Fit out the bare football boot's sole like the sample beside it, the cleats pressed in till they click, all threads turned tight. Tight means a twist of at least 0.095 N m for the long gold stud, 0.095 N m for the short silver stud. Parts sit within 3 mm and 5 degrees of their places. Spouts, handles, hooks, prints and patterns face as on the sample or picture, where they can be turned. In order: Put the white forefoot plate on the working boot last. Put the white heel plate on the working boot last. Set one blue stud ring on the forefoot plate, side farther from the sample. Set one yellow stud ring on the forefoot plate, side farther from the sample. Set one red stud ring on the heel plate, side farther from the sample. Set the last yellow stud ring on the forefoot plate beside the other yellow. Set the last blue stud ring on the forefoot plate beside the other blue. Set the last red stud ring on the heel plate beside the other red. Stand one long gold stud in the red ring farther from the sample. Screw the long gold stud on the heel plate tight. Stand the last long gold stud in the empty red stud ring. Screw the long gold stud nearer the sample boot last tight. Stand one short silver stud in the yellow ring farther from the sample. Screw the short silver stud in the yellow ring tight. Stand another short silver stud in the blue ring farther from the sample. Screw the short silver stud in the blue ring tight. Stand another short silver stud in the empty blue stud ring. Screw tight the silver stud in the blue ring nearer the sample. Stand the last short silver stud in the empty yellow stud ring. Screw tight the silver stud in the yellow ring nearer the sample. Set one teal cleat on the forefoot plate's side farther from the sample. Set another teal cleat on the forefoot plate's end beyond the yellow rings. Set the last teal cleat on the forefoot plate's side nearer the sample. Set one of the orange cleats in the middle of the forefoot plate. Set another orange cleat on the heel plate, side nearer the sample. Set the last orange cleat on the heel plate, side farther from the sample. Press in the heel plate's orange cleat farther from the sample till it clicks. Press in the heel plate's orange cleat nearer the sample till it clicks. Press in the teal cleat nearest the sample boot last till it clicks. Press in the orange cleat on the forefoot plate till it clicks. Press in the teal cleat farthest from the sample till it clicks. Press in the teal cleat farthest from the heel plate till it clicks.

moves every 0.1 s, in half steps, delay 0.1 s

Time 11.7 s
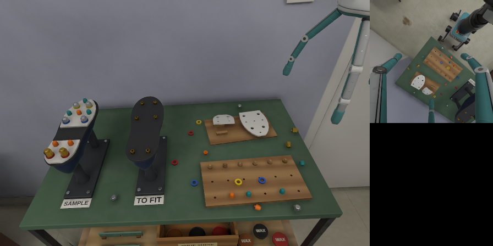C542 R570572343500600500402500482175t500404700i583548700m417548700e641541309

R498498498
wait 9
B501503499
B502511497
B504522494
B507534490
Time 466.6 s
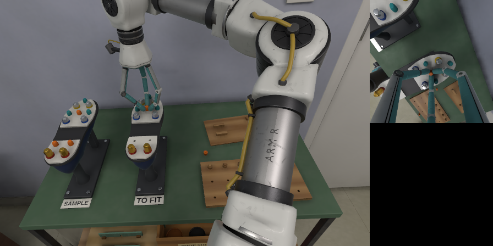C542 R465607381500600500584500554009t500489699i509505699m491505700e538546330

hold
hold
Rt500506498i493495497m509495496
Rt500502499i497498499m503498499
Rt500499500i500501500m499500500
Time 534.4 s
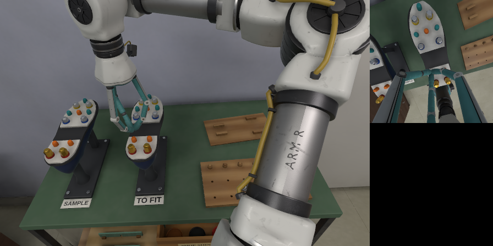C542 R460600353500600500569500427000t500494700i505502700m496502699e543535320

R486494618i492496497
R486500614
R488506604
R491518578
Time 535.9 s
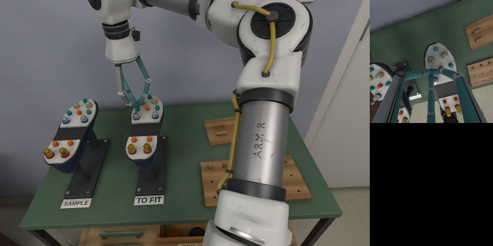C542 R457604381500600500569500427000t500493699i505502700m496502699e531541330

R500510498
R498512498
R498516498
R498520500m504498499
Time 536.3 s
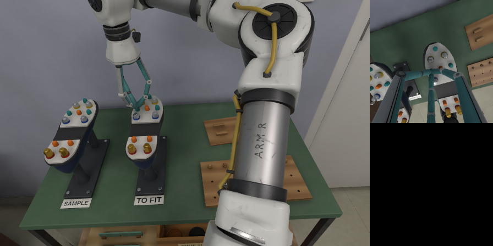C542 R458604380500600500569501427000t500493699i505502700m496502699e532541330

R498524500t500504499m504498499e500506504
R498526502t500506498i490495496m507497498e500506504
R498530502t500507497i488494495m509495497e498510508
R496532500t500507498i488494496
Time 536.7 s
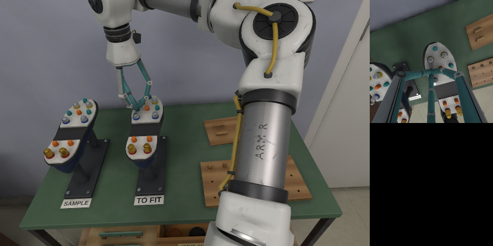C542 R458605380499600501569501427000t500494699i506502700m495503698e531541330

R498538502m510494497
R498540500
R498500502
hold
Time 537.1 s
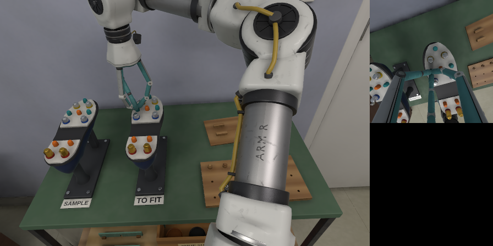C542 R458606380499600501568502427000t500494699i506502699m495503698e532541330

hold
R498502498
Rt500506498i488493495m511493496
hold
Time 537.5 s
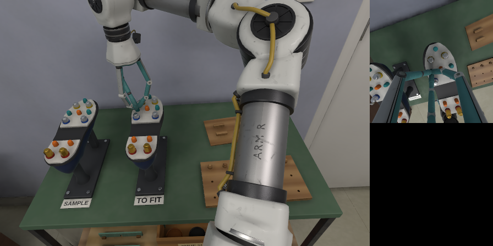C542 R457605380500600500569500427000t500495699i506502700m495503699e531541330

R506496498
R522480499
R536478499t500507498
R546488500i489494496
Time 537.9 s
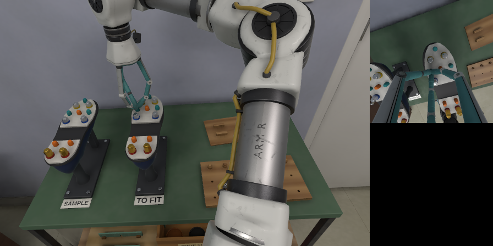C542 R458605380500600500569500427000t500494699i504502700m495503699e532541330

R538502497t500508497i487494495m511494496
Rt500509496i486493494m512493495
R508506498t500510496i484492493m514492494
Rt500511496i483491493m515491494
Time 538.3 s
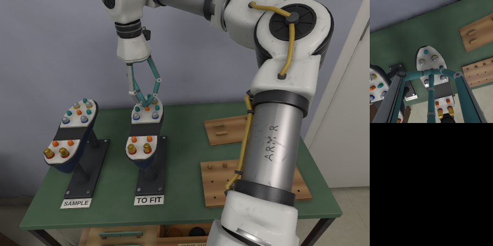C542 R465604381500600500569500427000t500495699i505502700m496503699e537541328

hold
Rt500507498i488494495m511494496
Rt500503499i493497497m505496498
hold
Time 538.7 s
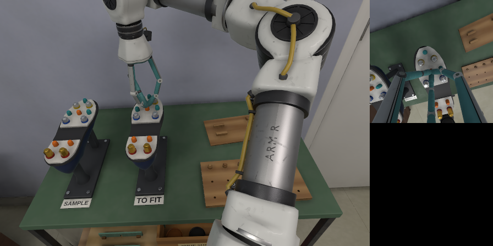C542 R465604381500600500569500427000t500494699i505502700m496502700e537541328

R496500498
R496504500
R496508500
R498512500
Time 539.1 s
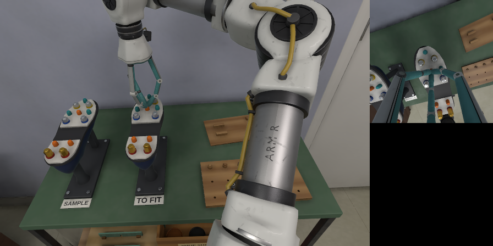C542 R465604381500600500569500427000t500494699i505502700m495503700e537541328

R498516500
R498520500
R498522500
R498526500t500507498i488494496m510494496
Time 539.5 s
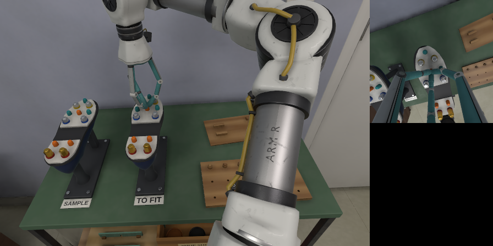C542 R465605380499600500569501427000t500494699i506502700m495503699e537542328

R498530500
R498534500t500507498m511494496
R498538502498500498500
R496542502
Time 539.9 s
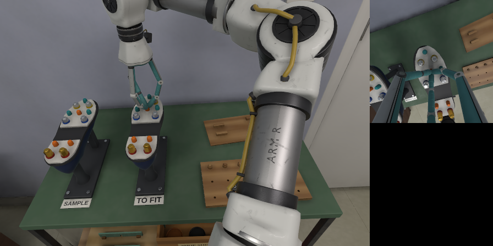C542 R465605380499600501568501427000t500495699i506503699m495503699e538542328

R498500502498500498500
R498500502
hold
hold
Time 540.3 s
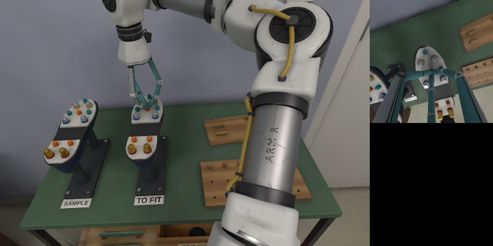C542 R465605381500600500568500427000t500496699i505504700m494504700e537542329

hold
hold
R514488498
R530476499
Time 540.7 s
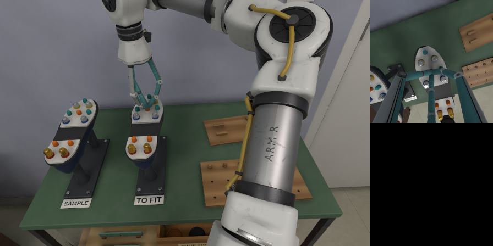C542 R465605381500600500568500427000t500495699i505503700m495503700e537542329

R542482499
R544496498i488493495
R530506497t500508497i487492494m512493495
R516508499t500509496i485492493m514492494
